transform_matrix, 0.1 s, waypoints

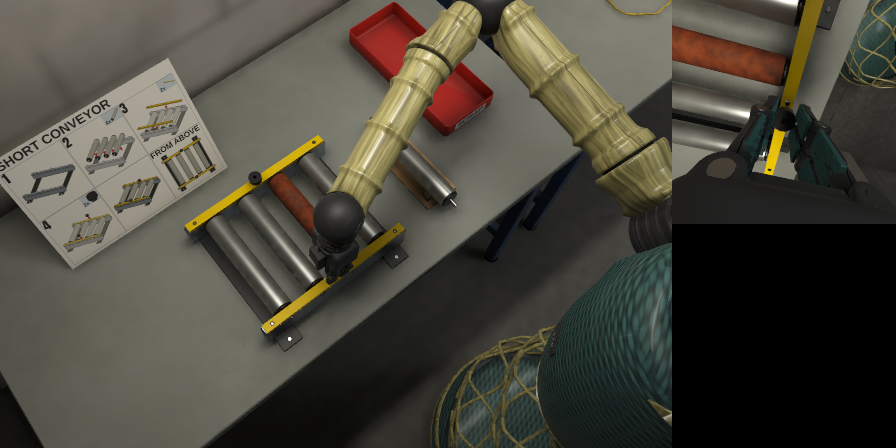R 632 -28 138, 5 3 -100, -82 57 -2, 25. Base. Camera 457 398 1371, 15 -38 -91, -94 -35 -1
matrix: -0.564 -0.825 0.049 0.632 -0.825 0.565 0.028 -0.028 -0.051 -0.025 -0.998 0.138; gripper: 0.025
base: 0.000 0.000 0.000

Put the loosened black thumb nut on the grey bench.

matrix: -0.678 -0.727 0.107 0.642 -0.726 0.685 0.055 -0.019 -0.113 -0.040 -0.993 0.148; gripper: 0.000
